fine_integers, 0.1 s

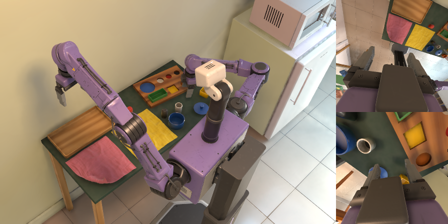R 428 -396 89, 3 6 -100, 80 -60 -1, 70. L 518 276 543, 0 0 -100, 0 -100 0, 94. Base. Camera -324 854 1672, 36 -52 -78, -77 -63 7
42754,-39609,8852,-27784,-13797,-849,7047,51829,27634,54319,31410,-6,-11,9400,0,0,0

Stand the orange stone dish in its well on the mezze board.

37081,-44157,8737,-28957,-11495,-488,7047,51827,27634,54338,31415,-18,5,9400,4,0,-3
